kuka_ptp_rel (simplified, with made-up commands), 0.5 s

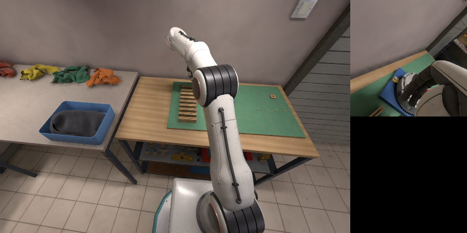R joints -18 43 60 -68 94 67, 774 93 918, 0 -3 -100, 36 -93 3, 30, tips 21 41 177, 33 92 178, 8 92 178, -14 57 94, -30 55 85. Torso joints 406. Base. Head 5 52. Camera 17 164 1466, 61 5 -79, 9 -100 0

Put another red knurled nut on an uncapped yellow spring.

PTP_REL {A1 -2.42, A2 7.52, A3 -6.30, A4 5.21, A5 -13.97, A6 -5.92}
GRIP(32.3)
